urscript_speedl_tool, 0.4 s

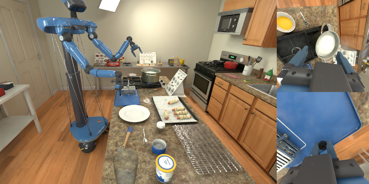R -184 634 1300, 1 100 0, -39 0 -92, 26. L 8 310 1877, 53 85 3, 81 -50 -31, 94. Base. Camera 1601, 1 42 91, 100 -2 0

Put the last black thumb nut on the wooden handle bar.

speedl(in_tool([0.123, -0.076, -0.173, -0.04, 0.27, -0.43]), a=5) # right
rq_move(214) # right
speedl(in_tool([0.000, 0.000, 0.000, 0.00, 0.00, 0.00]), a=5) # left
rq_move(0) # left
set_base([0.000, 0.000, 0.000])
